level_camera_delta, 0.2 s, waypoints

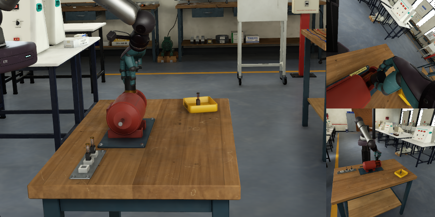R -127 368 1837, 0 100 0, -41 0 91, 29, tips 14 24 124, 23 68 125, 6 69 124, -10 41 57, -21 40 52. Base. Camera 531, -1 25 97, 100 3 0

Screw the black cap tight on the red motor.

R499500500501578501485t506530490i498487496m500488496r499501500l500501499 B500500500
